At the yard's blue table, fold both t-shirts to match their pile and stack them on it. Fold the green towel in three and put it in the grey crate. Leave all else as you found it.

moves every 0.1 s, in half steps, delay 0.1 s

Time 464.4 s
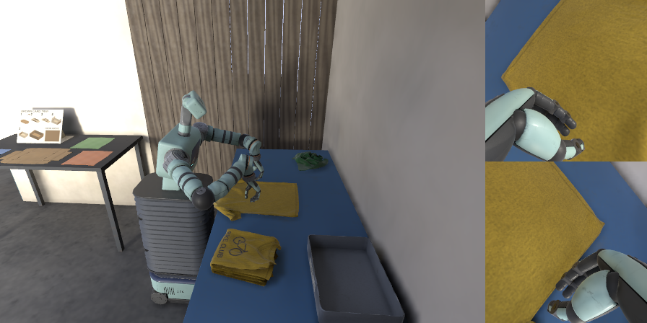C525 R507690551460592505591540488014t513526604i518552605m503552606e456652492 L515693612455589508413454516014t513474604i517448605m504447606e501662683

R567500520498502483500 L573488522496496476500e493522504
R567500514496502482500 L572490518496496476500e492526498
R568502510496502482500 L570494511496498476500
R569508504498502479500e522540533 L570502502497498474500
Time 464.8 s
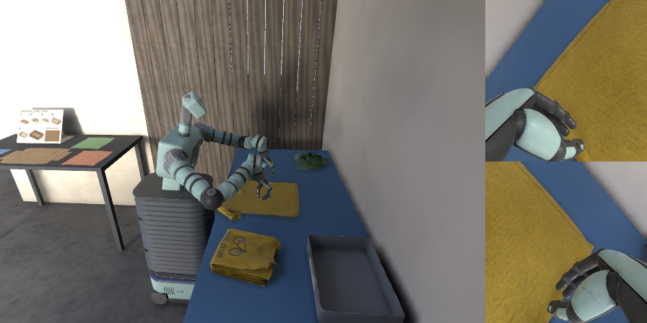C525 R521690554470595504594531486014t513526604i518552605m503552606e464657499 L531691616468595505407468515014t513474604i517448605m504447606e500666684

R573512499497500474500e516546533 L575510498497500474500
R576522494497500474500 L576522494495500474500
R579532492497500474500 L576532494495500472500
R574538493495500472500 L572538493497500472500
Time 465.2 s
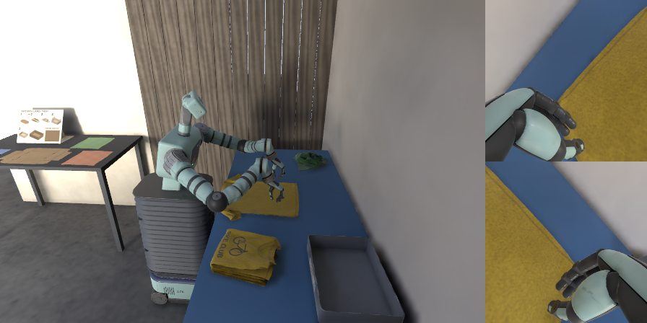C525 R540695554487599502598513485014t513526604i518552605m503552606e469666506 L550695615488599502402488515014t513474604i517448605m504447606e498671681

R564538493495500472500 L564538495497500472500
R547534494497500474500 L545534494495502474500
R530530496496500476500 L528530495496502478500
R517522498 L516524496498500485500
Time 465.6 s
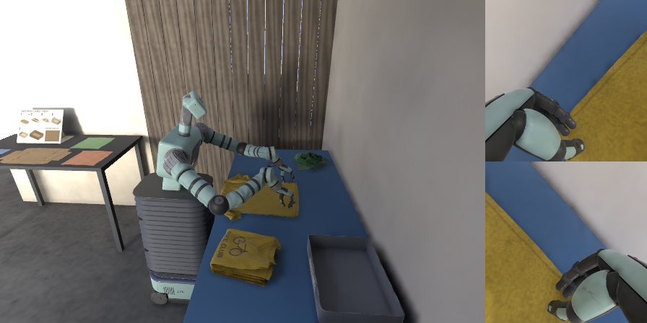C525 R554704552506600499599494485014t513526604i518552605m503552606e469673511 L564704614506600500401506515014t513474604i517448605m504447605e497675679

R509518498500500494500 L507520498
R504514499 L504514499
R502512499 L504512499498500499500
R501508498 L501508498
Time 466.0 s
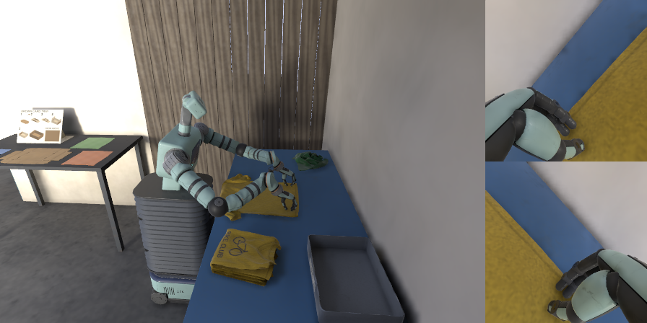C525 R557708552510599499598490485014t513526604i518552605m503552606e468676512 L567708613511599499402511515014t513474604i517448605m504447605e496677678

R500504500 L498502499
R498500501 L498500501t500497499i500502499m500502499
Lt501492498i500505498m500504498
Lt501488496i500508497m500505498
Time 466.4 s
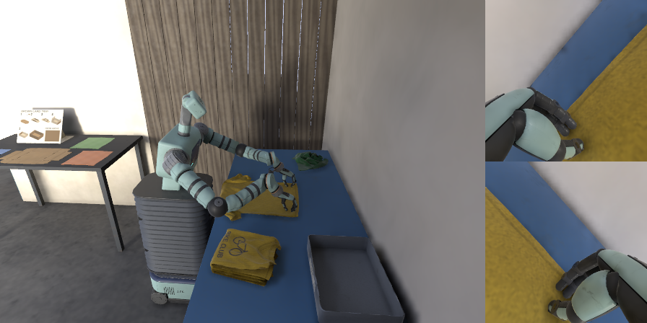C525 R557709551510599499598489485013t513526604i518552605m503552606e468677513 L567709613511599499402511515012t513473604i517449605m504448605e496677678

Lt502487496i500508498m500505499
Lt501491497m500503499
Lt500497500i500502500m500501500
Lt500501501i500501500
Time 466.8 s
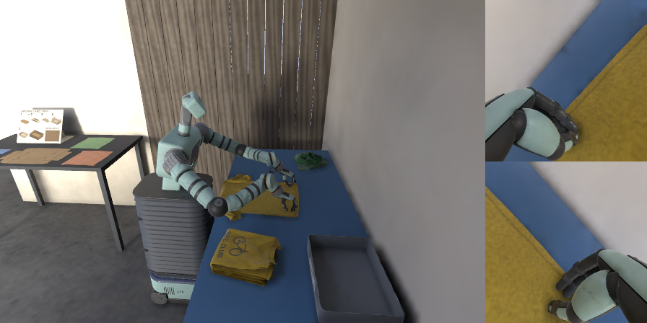C525 R557709551510599499598490485014t513526604i518552605m503552606e468677513 L567710613511599499402511515000t514463601i518454603m504453603e496677678

Lt500503502i500499501m500499501
R500500500 Lt500504502
R504500499 L504496499i500499501
R511500499t500500501 L513498499t500503501m500500501
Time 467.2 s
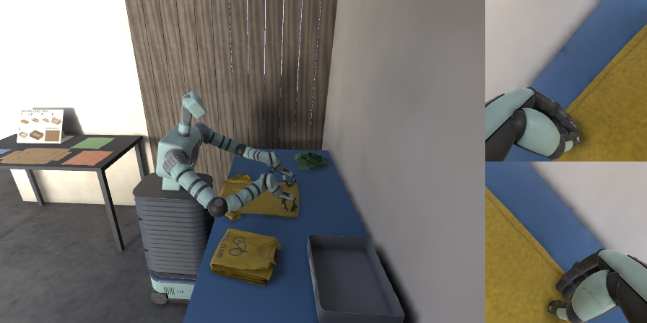C525 R557709551510599499598490485014t513526604i518552605m503552606e468677513 L567709613511599499402511515000t513466603i518453604m504452604e496677678

R519500497 L519498499t500503501
R524500496 L523498498
R526500497 L526498497i500499500
R526500497 L526498497
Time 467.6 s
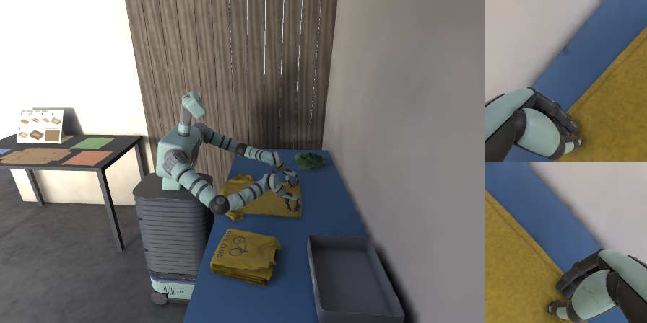C525 R562709551510599499598490485015t512525605i518552605m503552606e470676515 L572709613511599499402511515004t513469604i518453605m504452605e497675675

R526500497 L525498499t500501500
R526500495t500501499 L525498499
R526500497 L526500497
R526500497 L526498497
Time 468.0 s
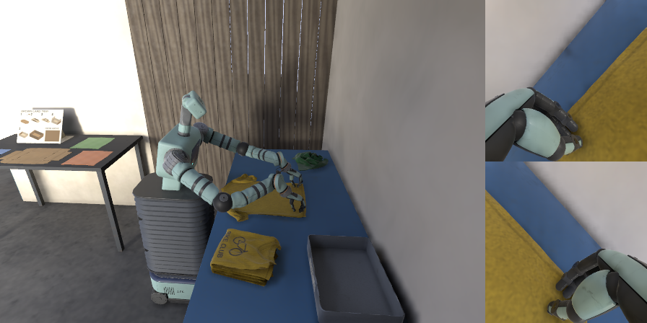C525 R568709550510599499598490485014t512526605i518552605m503552606e474674518 L578709612510599499402511515005t513470604i518452605m504452605e498672671

R526500497t500501499 L525498499
R528500497 L526500497
R526500495 L526498497
R526498497 L523498498
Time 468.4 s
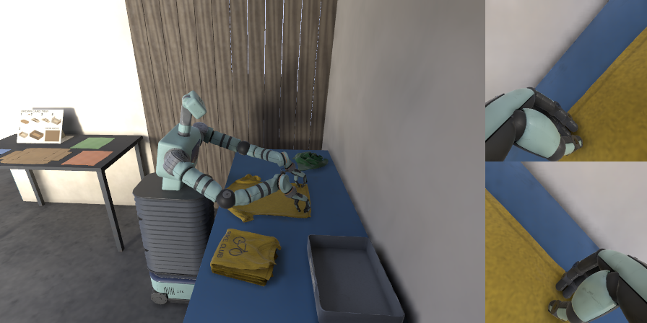C525 R573709549510599499598490485014t512526604i518552605m503552606e477672522 L583709611510599499402511515005t513470604i518452605m504452605e499668665

R519498497 L516498500
R513498499t501501501 L510498501
L504498501
R500498500
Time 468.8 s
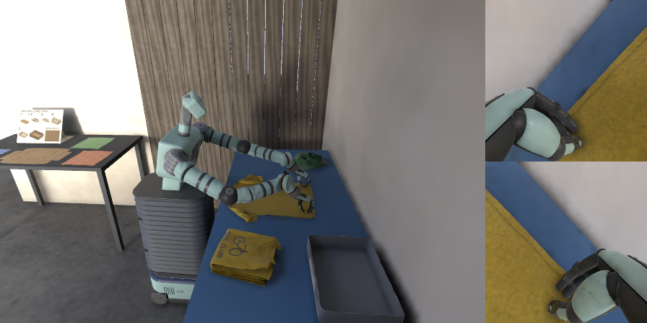C525 R578709548510599499598490485013t513526604i518552605m503552606e480670526 L588709610511599499402511515005t513470604i518452605m504452605e500664659

Rt501500500
hold
R498496501 L496494501
R493478502499500502500 L491476502
R485456502 L484456504501500502500
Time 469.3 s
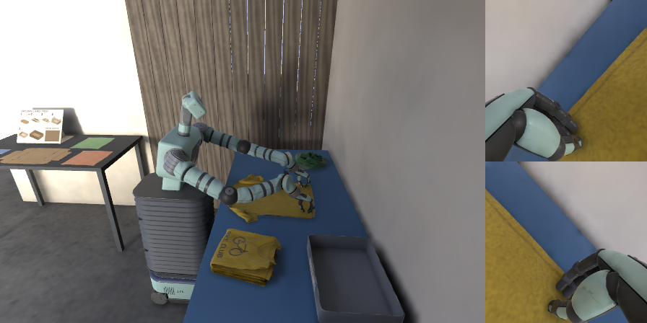C525 R578709548510599499598490485013t513526604i518552605m503552606e480670526 L588709610511599499402511515005t513470604i518452605m504452605e500664658

R470446502499500502500 L470446511501502504500t500503501i500496501m500496500
R454446500501500504500t499500500 L456448517499502504500t500504501i500495501m500495500e505504551
R441452490501498504500e477490454 L447454529499502504500
R429460479 L440460538501504504500t500502500i500498500
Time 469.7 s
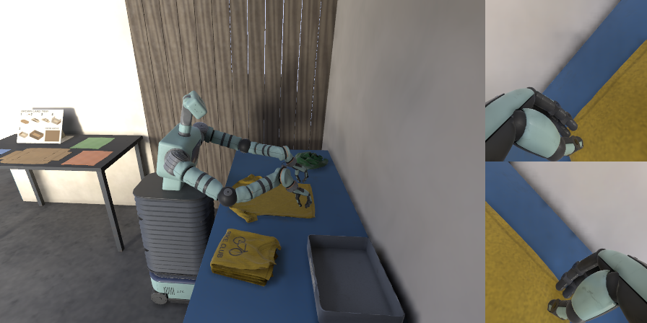C525 R572699548508600499599492485013t513526604i518552605m503552606e478668520 L583699612509600499402509516010t513472604i518449605m504450605e501664667

R419466470501498504500 L435466547501504504500
R410470465 L430470551501502504500
R407476462501498504500 L427476555501502504500
R407480462500496506500 L427482555500504506500
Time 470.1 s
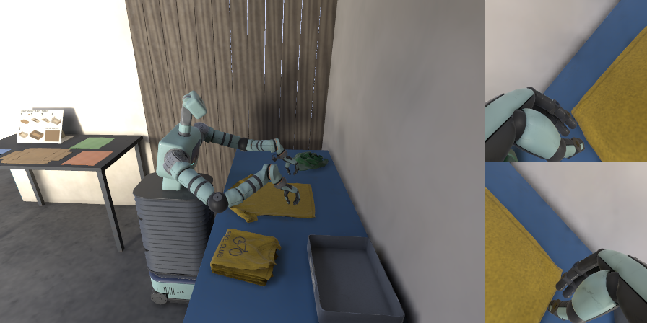C525 R555692542507600499599493486013t512526604i518552605m503552606e467667506 L569692622507600499402507518013t513474605i518448605m504447605e499669684

R410488465500494506500 L430490551500506506500
R415494469501494504500 L433496548501506504500
R417498471501492504500 L433498548501508504500
R414498472501490504500 L431500548501512504500
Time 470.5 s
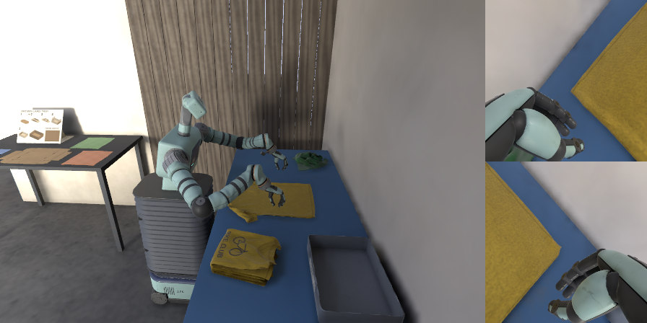C525 R536690534504600500599496490013t512526604i518552605m503552606e452664493 L554690633505600499403505522014t513474605i518447605m504447605e493672699

R414498474501488504500 L432500546501512504500
R414500474501488504500 L432500546501512504500
R414502472501490504500 L434502546501512504500
R416502473499490504500 L434504544501510504500
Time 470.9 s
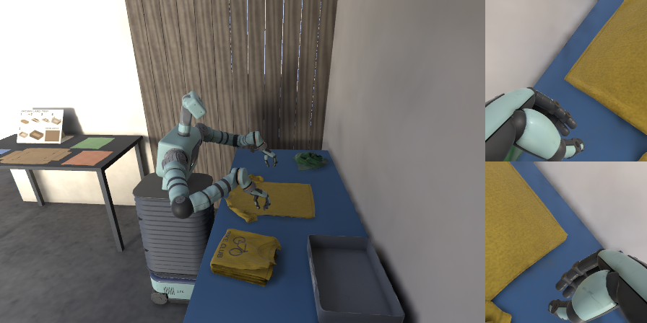C525 R517690528502600500600498498013t512526604i518552605m503552606e434656483 L539690643503600500405503530014t513474605i518447605m504447605e485673714

R433502480499490504500 L447502535501508504500
R454502487e454466494 L464502525501506504500
R477500494501496502500 L482502514
R492498498499498502500
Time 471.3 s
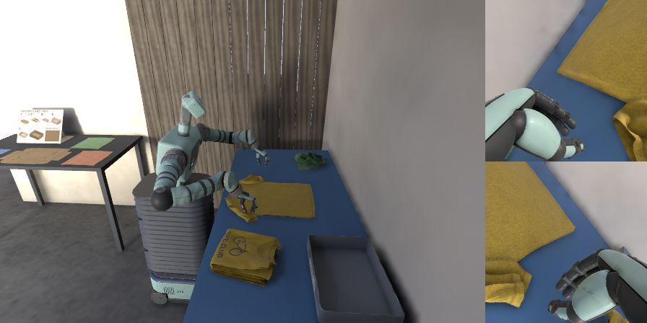C525 R502691524501600500600499505013t512526604i518552605m503552606e418644480 L528691651501600500407501536014t513474605i518447605m504447605e477672724

hold
hold
hold
hold
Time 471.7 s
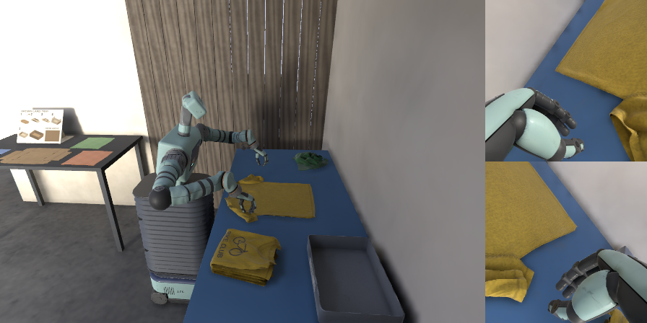C525 R502691524500600500600500506013t512526604i518552605m503552606e417643480 L527691651500600500407500537014t513474605i518447605m504447605e477671724

R496498499
hold
R496496499
hold
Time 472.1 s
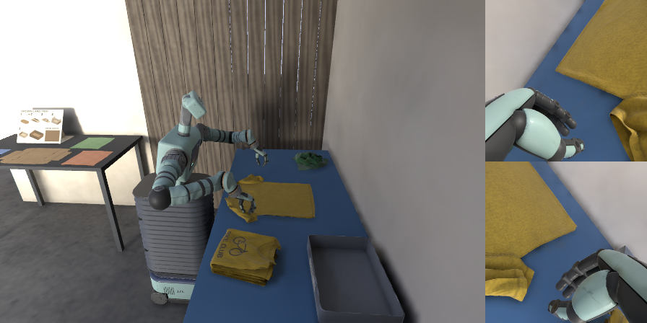C525 R502691524500600500600500506013t512526604i518552605m503552606e417643480 L527691651500600500407500537014t513474605i518447605m504447605e477671724

hold
R500498508499494504500 L492500498
R503498519497486510500 L485504494
R507498529496480514500 L478510490
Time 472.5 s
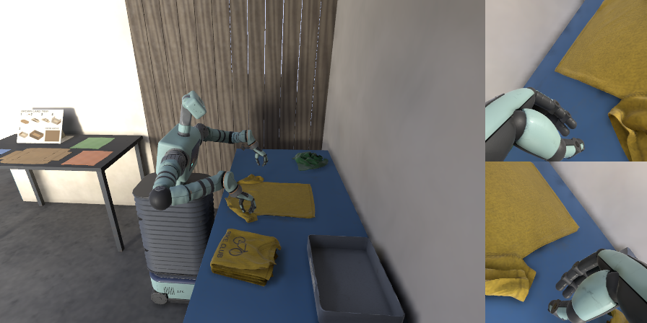C525 R502691525498600499600502509013t512526604i518552605m503552606e418643480 L526692651500600500407500537014t513474605i518447605m504447605e477671724

R507500535495476517500 L475514487
R507504537495474519500 L475518487
R508504539495474519500 L474518489
R508506539495474519500 L476520489
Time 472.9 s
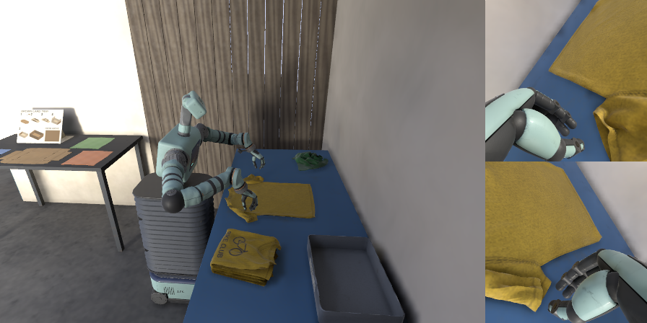C525 R503692531486599495596514524013t512526604i518552605m503552606e429648481 L522695648501600500407500537014t513474605i518447605m504447605e476674724

R507508541495472519500 L478520490
R505514543493472517500 L478522490
R502522544493474517500 L478526490
R500532546492474514500 L480528490
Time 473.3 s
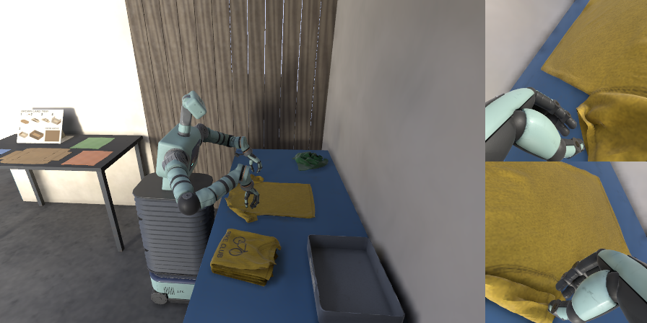C525 R505695541473595485584531544013t512526604i518552605m503552606e443654486 L517701645500600500407500537014t513474605i518447605m504447605e475677723

R496538545492476512500 L481528493
R494534529493482511500 L486524496
R494528513496488507500 L492518498
R495522503499494504500 L496514499
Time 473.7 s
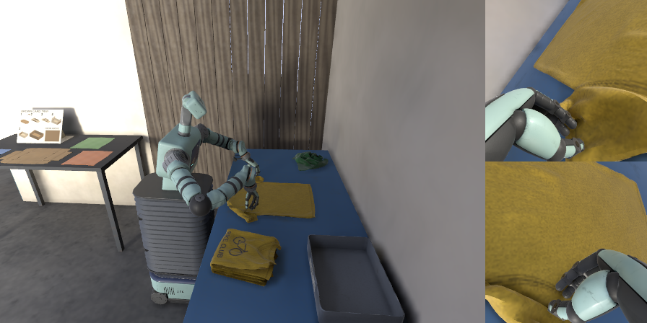C525 R505703548467591476573541554013t512526604i518552605m503552606e453660492 L514707644500600500407500537014t513474605i518447605m504447605e472682722

R495514496500498500500 L498510499
R491506494 L499504502
R488500491 L499500504
R482498481 L500500508
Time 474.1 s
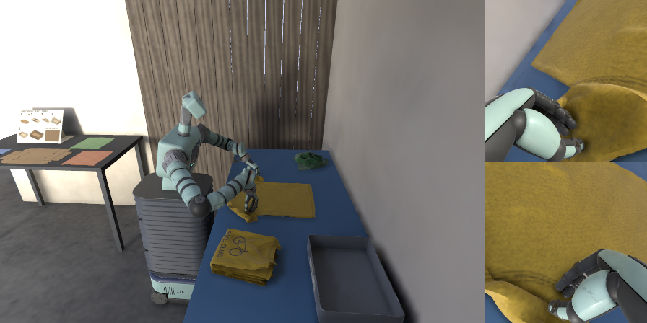C525 R503707548467591474571542556013t512526604i518552605m503552606e452662492 L513709644500600500407500537013t513474604i518448605m504447605e471683722

R476498473e471498484 L501500513
R472496472 L501500513
R471496469 L499498512t499501500
R471496469 L499500512
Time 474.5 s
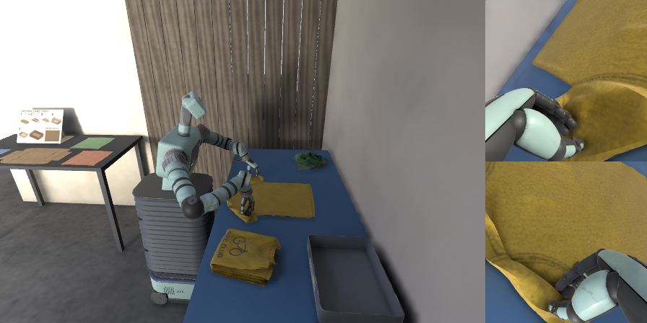C525 R498707542467591474571542556013t512526604i518552605m503552606e446661488 L514709646500600500407500537013t513473604i518448605m504447605e469683724

R473496470 L499500510
R472498472
R473498470 L498500506m500500501
R471496469 Lt499502500
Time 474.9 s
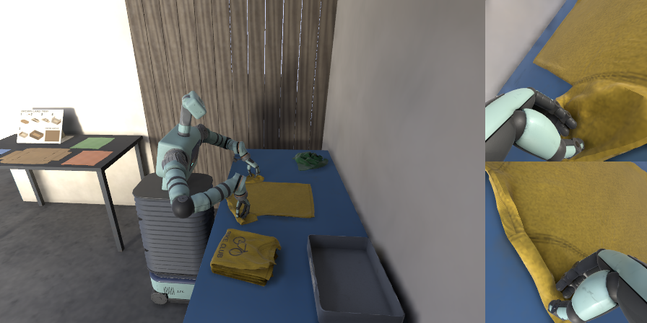C525 R492707535467591474571542556013t512526604i518552605m503552606e437657484 L514709647500600500407500537013t513473604i518448605m504447605e468682725

R471496471 L498498506
R472498472 L498500506
R474494472 L498496506
R474478472 L502478507m500499500
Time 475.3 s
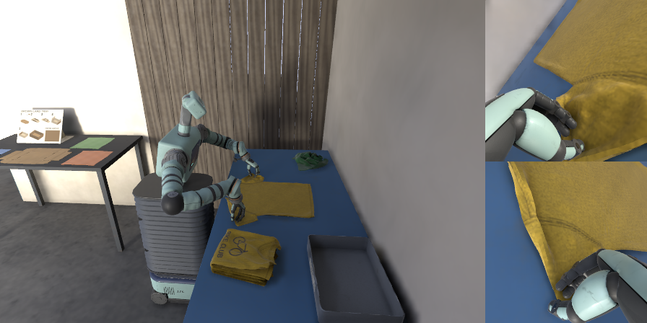C525 R487707529467591474571542556013t512526604i518552605m503552606e428650481 L514709648500600500407500537014t513475604i518448605m504448605e468682726

R476462475e470450496 L505460505t500500501
R482458483 L503454505t500499500
R486462490 L503458503
R491478494 L501476502
